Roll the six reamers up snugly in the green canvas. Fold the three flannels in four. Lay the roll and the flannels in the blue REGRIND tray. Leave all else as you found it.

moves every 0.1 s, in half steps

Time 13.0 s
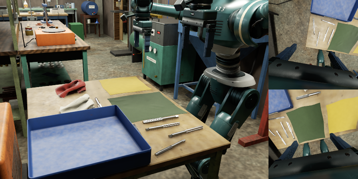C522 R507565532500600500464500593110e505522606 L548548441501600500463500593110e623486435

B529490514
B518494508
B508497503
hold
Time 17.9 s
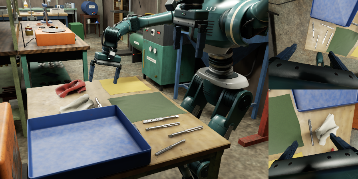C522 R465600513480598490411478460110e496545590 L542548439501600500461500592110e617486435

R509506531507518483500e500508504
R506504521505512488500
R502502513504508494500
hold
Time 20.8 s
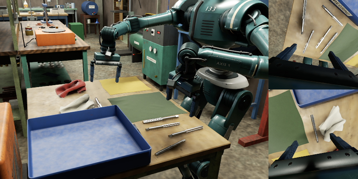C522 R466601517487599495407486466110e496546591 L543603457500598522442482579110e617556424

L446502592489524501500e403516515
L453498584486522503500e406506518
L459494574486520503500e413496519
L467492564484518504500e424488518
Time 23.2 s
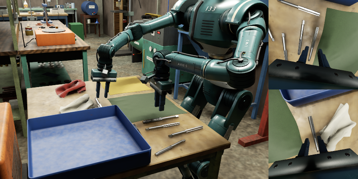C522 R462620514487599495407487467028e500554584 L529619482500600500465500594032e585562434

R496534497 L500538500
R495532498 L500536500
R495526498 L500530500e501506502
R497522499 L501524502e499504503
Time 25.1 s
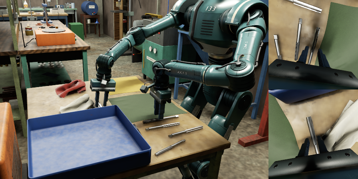C522 R461631514487599495407486467028e503559580 L529628482500600500465500594032e586565435

R500508500
R500508500
R499510498
R500500500
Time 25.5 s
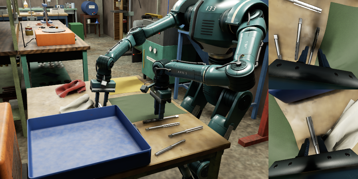C522 R461632514487599495407486467028e503560579 L529628482500600500465500594032e586565435

hold
hold
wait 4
L500502500
L500504500
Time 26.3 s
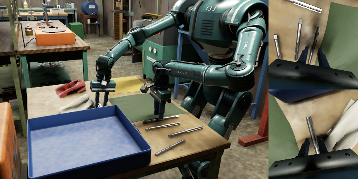C522 R461632514487599495407486467028e503560580 L529628482500600500465500594032e586565435

L500508500
L500510500
L500510500
L500510500
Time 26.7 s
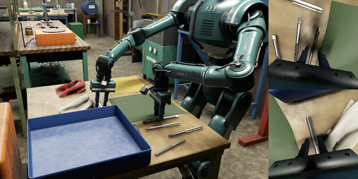C522 R461632514487599495407486467028e503560580 L529630482500600500465500594032e586566436

L500510500
L500508500
L500508500
L500510500
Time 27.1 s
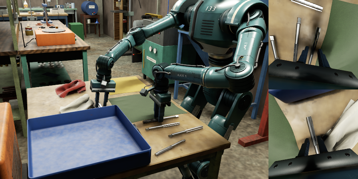C522 R461632514487599495407486467028e503560580 L529632482500600500465500594032e586566436

L500510500
L500508500
L500508500
L500500500
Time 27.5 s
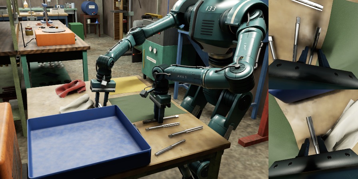C522 R461632514487599495407486467028e503560580 L529633482500600500465500594032e586567436

hold
hold
hold
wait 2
R500500500500500500472 L500500500500500500468
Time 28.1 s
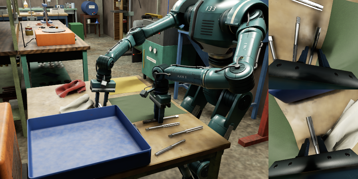C522 R461632514487599495407486467028e503560580 L529633482500600500465500594032e586567436

hold
hold
hold
hold
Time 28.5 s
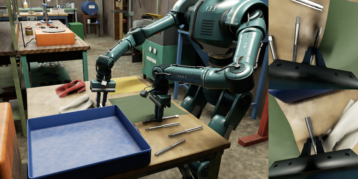C522 R461632514487599495407486467016e503560580 L529633482500600500465500594015e586567436

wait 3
R500498500 L499498498
R500494500 L499494498
R502482499 L500482500
R504470500 L500468500
R509462500 L500458500500502500500
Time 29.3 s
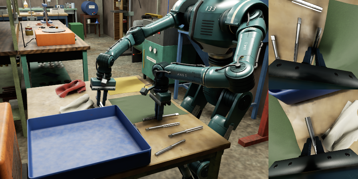C522 R461629514487599495407486467016e502559581 L529630482500600500465500594015e586566436

R516460501 L501454497500504500500
R533466499501498497500 L501458493500510500500
R552476501503498496500 L503468487500518500500
R571488503504498494500 L504480482499526498500
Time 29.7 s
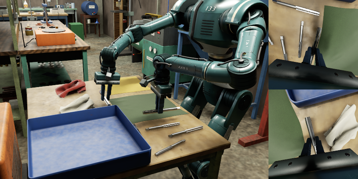C522 R466623514488599495407487466016e500557585 L529622481500600500470500595015e587562433

R582494503504498494500 L503484479500530500500
R586496502504498494500e499504521 L503486479500530500500
R586498502504496494500e500504513 L503486479500530500500
R587498503503496492500e502508508 L504486480499530498500
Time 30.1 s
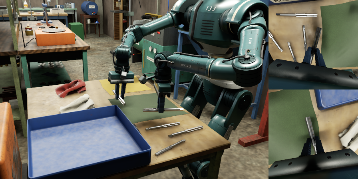C522 R483621514492600497407492464016e500558589 L530619477500600500491500600015e589559431

R589498503503498492500e504512507 L503486479499532498500
R589496503504498494500e504512500 L504488478500532500500
R586498502504496494500e505512497 L504488478500530500500
R577500502502496495500e506512495 L504488480500530500500
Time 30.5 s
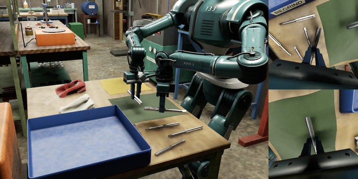C522 R504621515497600499408497462016e501561590 L531616471500600500517500599015e591556429

R567506504502498495500e506514495 L503490483500532500500
R551514503e507514496 L504494485500532500500
R536520504 L504496485500532500500
R524524504 L504496487500532500500
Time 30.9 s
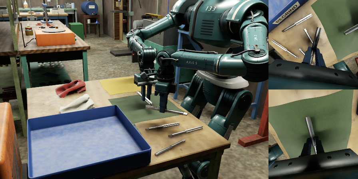C522 R516624516500600500408500461016e503564589 L532615468500600500540500592015e593554427

R518526504 L505498488497530499500
R515522504 L504498491497526499500
R513518503 L504500494500522500500
R508510503 L502500495500514500500
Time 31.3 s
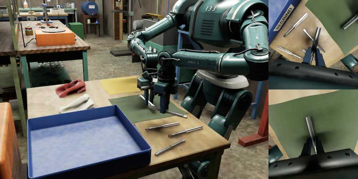C522 R519628517500600500408500461016e504567589 L532614466500600499556500583015e595553427

R503504501 L501500497500506500500
hold
R500500500
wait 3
R501502502
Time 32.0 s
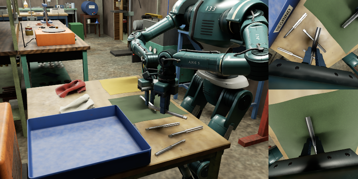C522 R519630517500600500408500461016e504567590 L533614466500600500560500580015e595552427

R501504502
R500506500
R500508500
R502508499
